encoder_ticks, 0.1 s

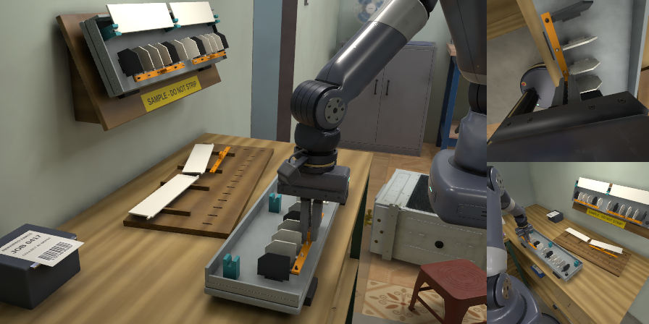R joints -50 51 78 0 52 -39, 382 388 82, 0 -1 -100, 100 0 0, 5. Torso joints 530. Base. Camera 265 1096 467, 30 -89 -34, -94 -33 2
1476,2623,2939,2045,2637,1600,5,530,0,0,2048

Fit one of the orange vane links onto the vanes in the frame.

1476,2621,2939,2045,2638,1600,21,530,0,0,2048
